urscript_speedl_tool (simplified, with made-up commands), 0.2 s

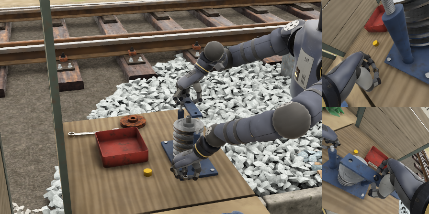R 95 742 1600, 1 100 -2, -96 0 -27, 21, tips 17 21 108, 17 69 108, 6 45 63, -11 43 56, -22 42 51. L 75 898 1341, 0 100 0, 95 0 -31, 5, tips 19 -32 107, 19 -60 108, 6 -45 63, -10 -43 56, -22 -42 51. Base. Camera 929, 0 42 91, 100 1 0

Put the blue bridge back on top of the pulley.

right: speedl(in_tool([0.196, 0.060, 0.000, 0.02, 0.04, 0.00]), a=5)
right: rq_move(241)
right: set_thumb([-0.009, 0.001, -0.004])
right: set_index([0.000, 0.000, 0.000])
right: set_middle([0.000, 0.000, 0.000])
right: set_ring([0.000, 0.000, 0.000])
right: set_little([0.000, 0.000, 0.000])
left: speedl(in_tool([0.000, 0.000, 0.000, 0.00, 0.00, 0.00]), a=5)
left: rq_move(255)
left: set_thumb([0.000, 0.000, 0.000])
left: set_index([0.000, 0.000, 0.000])
left: set_middle([0.000, 0.000, 0.000])
left: set_ring([0.000, 0.000, 0.000])
left: set_little([0.000, 0.000, 0.000])
set_base([0.000, 0.000, 0.00])
